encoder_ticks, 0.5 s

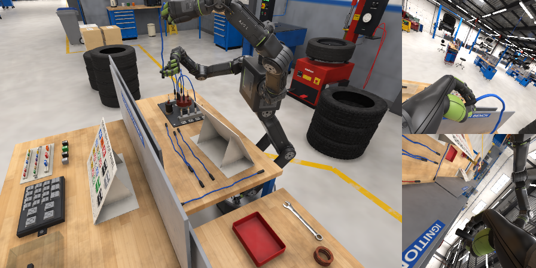R joints 71 22 -36 88 -84 54 66, 595 24 1282, 81 58 -10, -58 81 -7, 9, tips 15 34 124, 24 58 125, 6 58 125, -10 41 58, -21 41 53. L joints -24 142 61 59 132 -55 64, 548 222 1579, 40 -81 -43, -92 -38 -12, 10, tips 15 -34 124, 24 -58 125, 6 -60 125, -10 -43 56, -22 -42 51. Torso joints 458. Base. Camera 582 1186 1708, -13 -80 -59, -99 16 0
2856,2301,1633,3045,1095,2667,2804,9,15,34,124,24,58,125,6,58,125,-10,41,58,-21,41,53,1776,3664,2744,2723,3550,1428,2771,10,15,-34,124,24,-58,125,6,-60,125,-10,-43,56,-22,-42,51,458,0,0,2048

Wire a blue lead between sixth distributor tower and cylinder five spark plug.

2857,2300,1632,3041,1096,2670,2802,0,17,52,118,22,49,122,5,50,121,-10,42,57,-21,42,51,1774,3665,2744,2722,3551,1428,2771,0,17,-53,118,22,-47,121,6,-51,122,-10,-44,56,-22,-42,50,458,-22,-99,2094
